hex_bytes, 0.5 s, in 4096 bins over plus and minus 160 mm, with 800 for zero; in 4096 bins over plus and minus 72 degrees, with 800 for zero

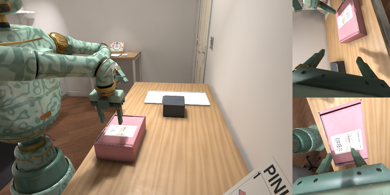R -140 346 586, 2 99 11, 98 0 -21, 60. L -126 305 820, 56 58 -60, -39 82 42, 100. Base. Camera 474, -1 40 92, 100 3 0

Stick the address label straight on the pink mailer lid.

4DC89546580484F8CB16680080080080080080016B800800800
